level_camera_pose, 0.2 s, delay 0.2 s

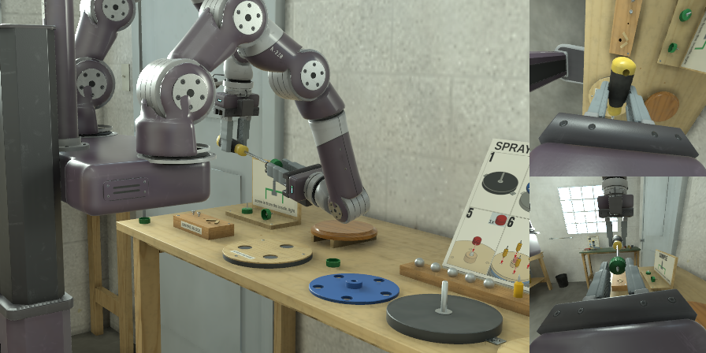R 33 246 1554, -58 -17 79, 81 -13 57, 29. L -70 215 1692, -7 99 8, 81 1 59, 33. Base. Camera 447, 0 17 99, 100 -1 0
R508561638442483579581487557029 L482554673493599508581501559033 B500500500

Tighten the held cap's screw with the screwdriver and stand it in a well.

R508561638442483579581487557019 L484554671493599508581501559000
